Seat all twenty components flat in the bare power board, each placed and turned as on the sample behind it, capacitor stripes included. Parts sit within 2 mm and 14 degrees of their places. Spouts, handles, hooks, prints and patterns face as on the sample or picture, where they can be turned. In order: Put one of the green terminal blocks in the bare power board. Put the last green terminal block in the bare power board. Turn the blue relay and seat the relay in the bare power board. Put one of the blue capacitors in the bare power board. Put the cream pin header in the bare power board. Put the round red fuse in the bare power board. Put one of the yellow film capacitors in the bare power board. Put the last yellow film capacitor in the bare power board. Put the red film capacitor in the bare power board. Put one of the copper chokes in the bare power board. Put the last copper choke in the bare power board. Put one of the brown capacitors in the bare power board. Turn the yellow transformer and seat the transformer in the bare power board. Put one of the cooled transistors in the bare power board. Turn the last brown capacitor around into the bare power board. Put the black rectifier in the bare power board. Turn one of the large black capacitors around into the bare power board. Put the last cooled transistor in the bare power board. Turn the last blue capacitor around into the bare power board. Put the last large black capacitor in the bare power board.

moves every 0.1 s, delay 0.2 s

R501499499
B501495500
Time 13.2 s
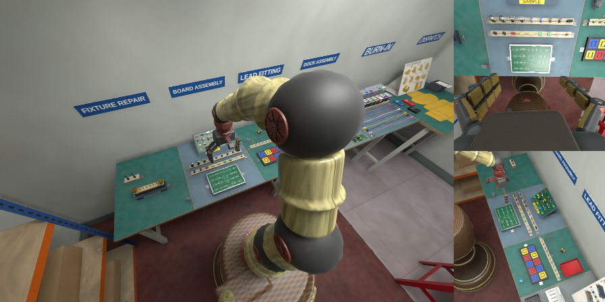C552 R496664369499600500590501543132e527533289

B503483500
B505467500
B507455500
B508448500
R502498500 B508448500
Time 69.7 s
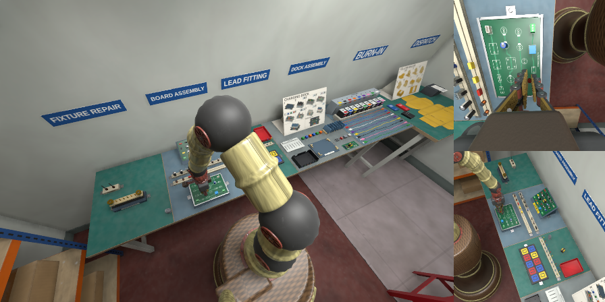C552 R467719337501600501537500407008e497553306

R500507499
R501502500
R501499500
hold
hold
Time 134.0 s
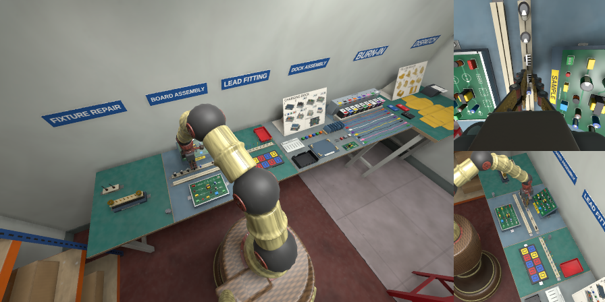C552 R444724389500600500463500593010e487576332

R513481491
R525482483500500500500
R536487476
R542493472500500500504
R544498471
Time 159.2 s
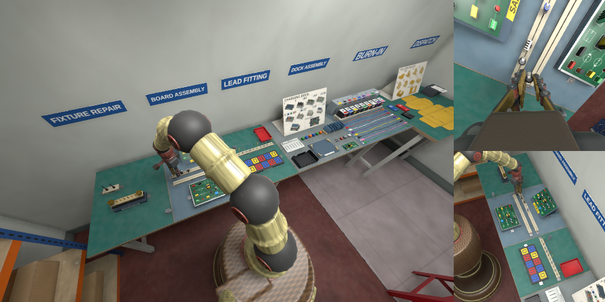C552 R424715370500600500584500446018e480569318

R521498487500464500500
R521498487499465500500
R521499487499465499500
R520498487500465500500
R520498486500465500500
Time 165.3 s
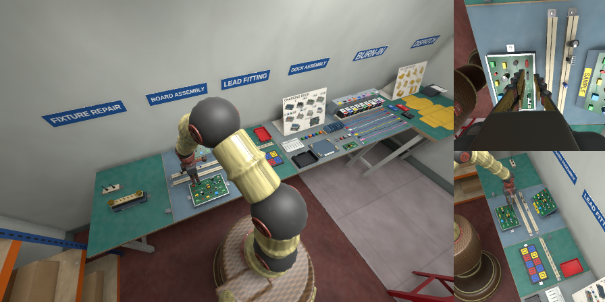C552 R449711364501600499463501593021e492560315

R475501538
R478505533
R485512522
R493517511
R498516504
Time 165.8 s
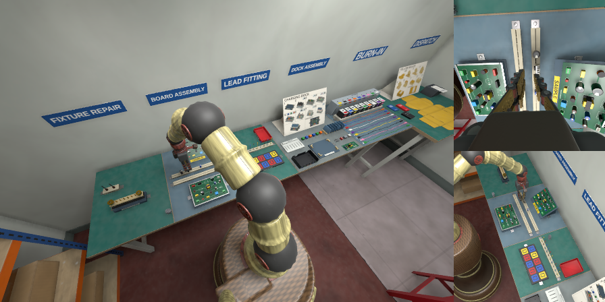C552 R436713383501600499462501593021e485571326

R501511500
R502506499
R501502499
R501500500
hold
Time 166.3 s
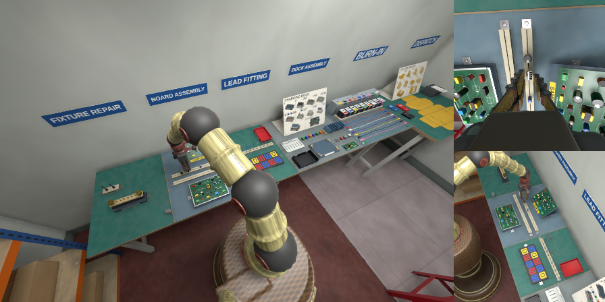C552 R434720385500600500462501593021e483575328

hold
hold
R501501499
R501504500500501500500
R501506500
R501505500500500500487
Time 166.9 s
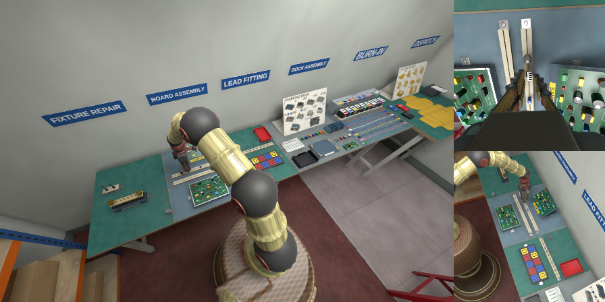C552 R434722385500600500463500593021e482576329

R501504499
R501502499501500501500
hold
hold
hold
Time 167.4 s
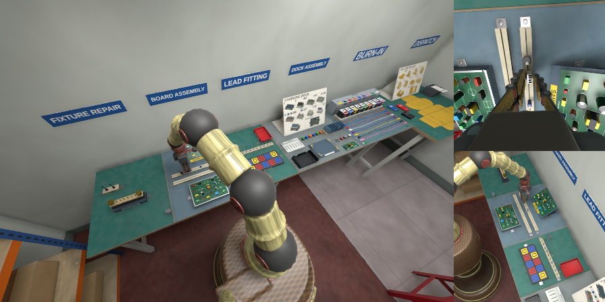C552 R434725385500600500463500593020e482578329

hold
R501498500500500500496
R501498500500500500496
hold
R502498499500500500504
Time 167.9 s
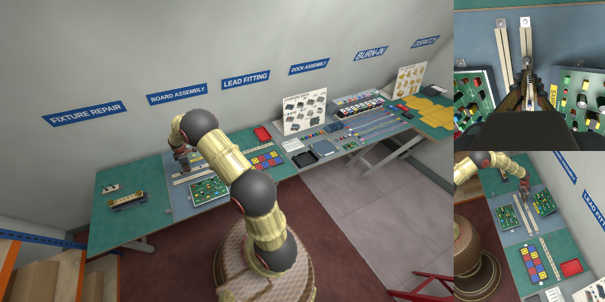C552 R434725385500600500463500593010e482578329

hold
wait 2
R502492499
R504485497
R514481491
R525483483
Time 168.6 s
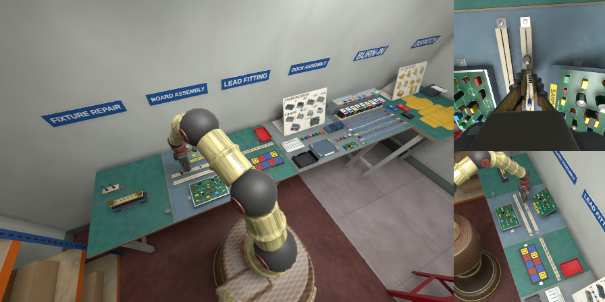C552 R435721384500600500463500593010e483576328

R536488476
R543493472
R545497471
R543498472
R537499475499499499500
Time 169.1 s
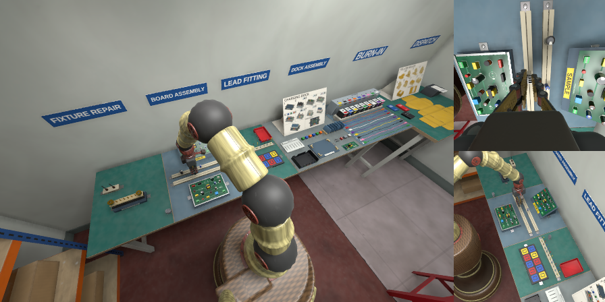C552 R453717373499600501463499593010e493564321

R530500480
R520503488
R511506493
R505504497
R502501499
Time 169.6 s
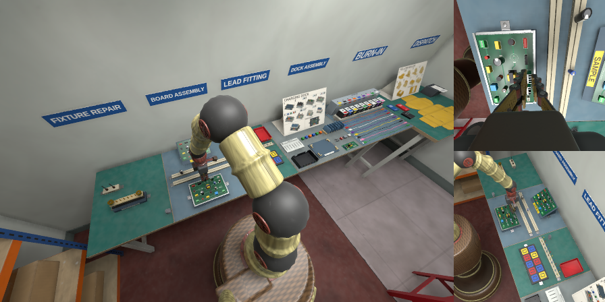C552 R466719364500600500462500593010e499560318

hold
R502499499
hold
hold
hold
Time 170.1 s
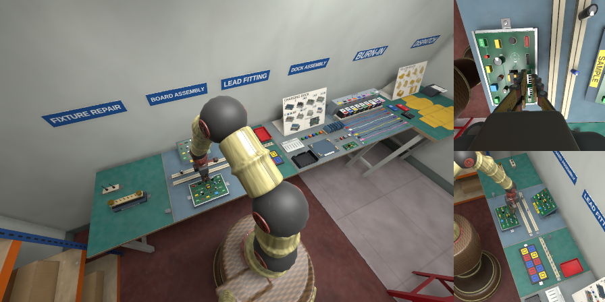C552 R466719364500600500462500593010e499560318

R500500500
R500501500
R501502500
R501503500
R501504499
R501503499
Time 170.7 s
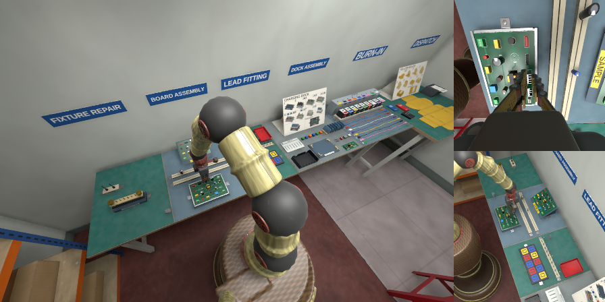C552 R466721364500600500462500593010e498562319

hold
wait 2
R502500500500500500510
R502500500500500500505
hold
hold
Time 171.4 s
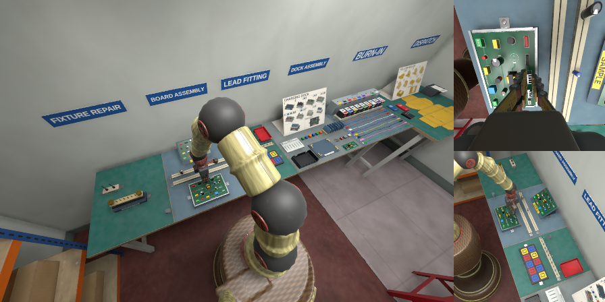C552 R466722364500600500462500593010e498562319

R501499499
hold
hold
hold
R501493499
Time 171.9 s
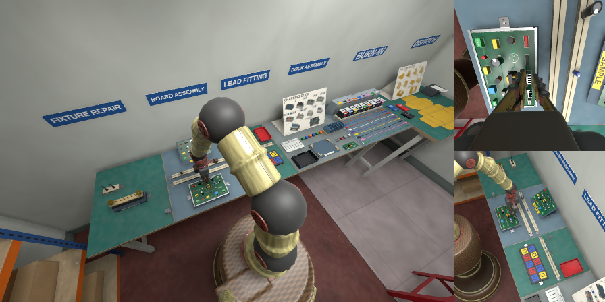C552 R466722364500600500462500593015e498562319

R501487500500500501509
R500479502
R500476505500500500500
R495481517
R489489529
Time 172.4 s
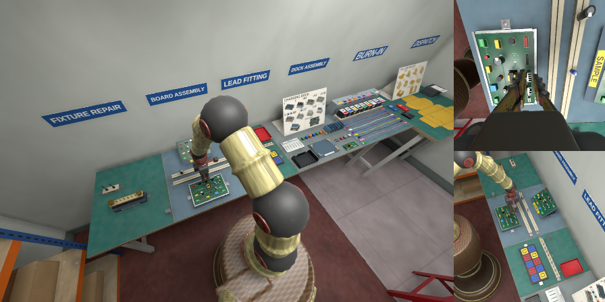C552 R466715365500600500462500593017e500558316

R485496540
R483498545
R484501543
R486504537
R491511525
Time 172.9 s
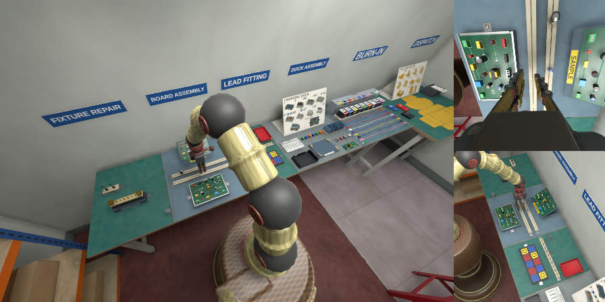C552 R459713383500600499462501593024e497565326

R495517513
R498517505
R500512501
R502506499
R502502499
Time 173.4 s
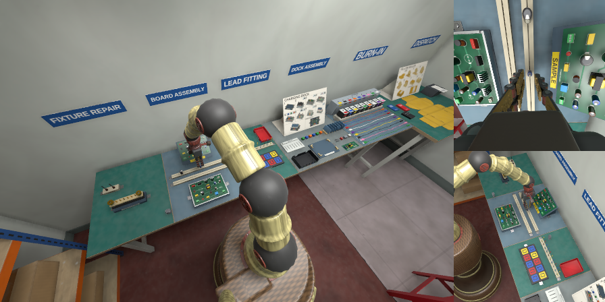C552 R455721393500600499462501593024e493573332

R501500499
R501500499
hold
hold
hold
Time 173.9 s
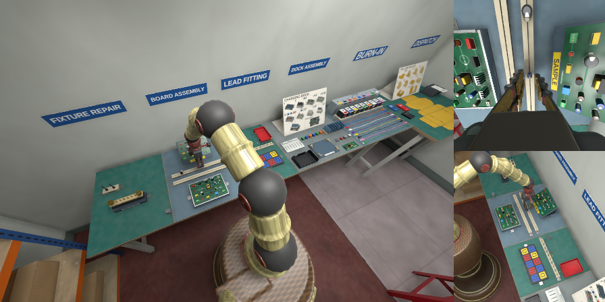C552 R455722393500600500462500593024e493574333

R501501500
R501504500
R501507500
R501506500500500500484
R501505499
R501502499
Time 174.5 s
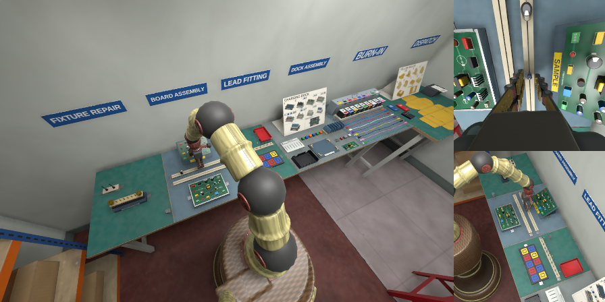C552 R455725393500600500462500593024e492576334

hold
R502499500
hold
hold
R501499499500500500497
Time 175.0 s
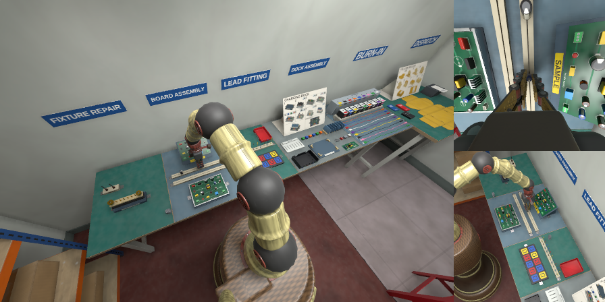C552 R455726393500600500462500593011e492576335

R501499499500500500497
R501499499500500500497
R501499499500500500497
R501499499500500500497
R501499500500500501497
R501499500500500501497
R501499500500500500497
R501499499500500500497
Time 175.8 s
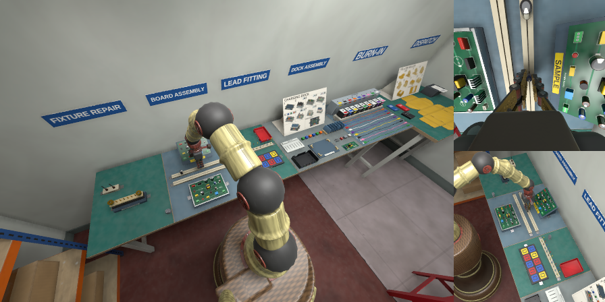C552 R455726393500600500462500593011e492576335

R501499499500500500497
R502495499500500500497
R502490499500501500497
R504482497500506500500
R508476493500516500500
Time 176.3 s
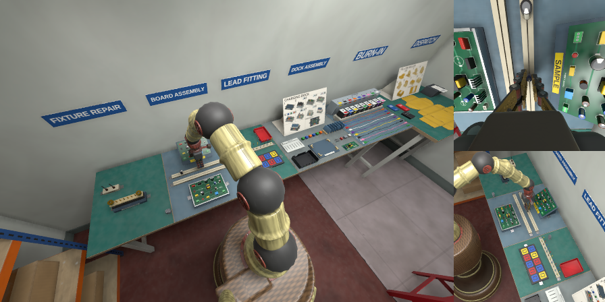C552 R455724392500600500464500593011e493575334

R512476489501525500500
R515482485500532500500
R516488484500535500500
R515492485500536500500
R515495485500536500500
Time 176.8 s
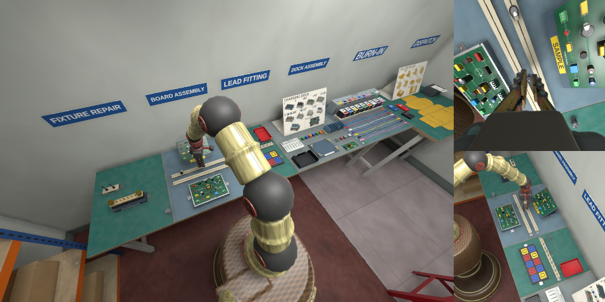C552 R460716387500600501509499600011e497566328

R516496485499536500500
R517496484499536500500
R516497484500537500500
R515497484500536500500
R516498484500536500497
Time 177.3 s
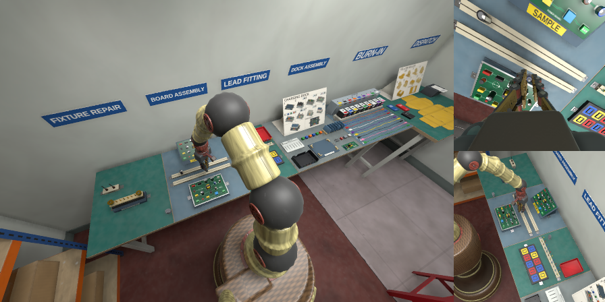C552 R468714379500600500569500572011e502561323

R516498485500536500500
R516499485500536500500
R516499484500536500500
R516499484500536500500
R516498484500536500497
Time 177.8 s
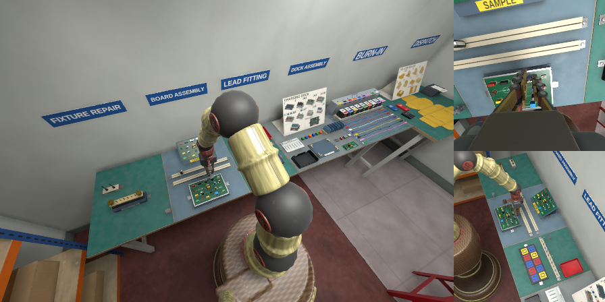C552 R477714370500600500600500507011e506557318

R516498485500536500500
R516499484500536500500
R516499484500536500497
R515500484500537500500
R515501484499537500497
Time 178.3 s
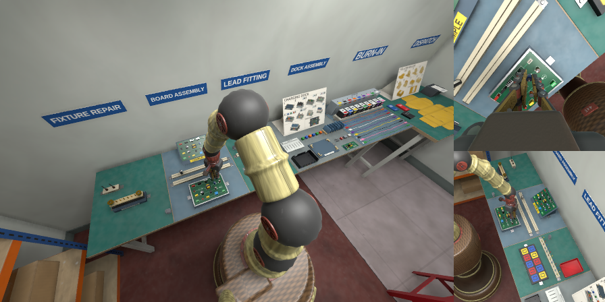C552 R484714363500600500586500449011e510554314

R516505485499535500500
R515509486500533500500
R511512489500525500497
R506512494500513500497
R503510498500505500497
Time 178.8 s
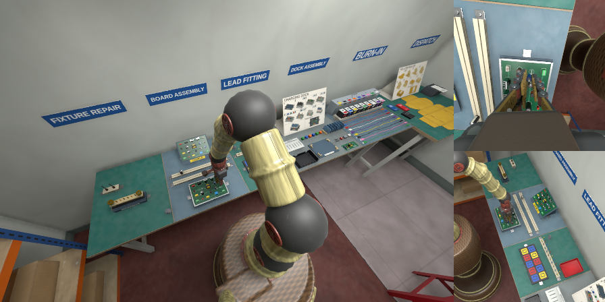C552 R490718356500600500541500409011e512554313

R501505500
hold
R501499499
hold
hold
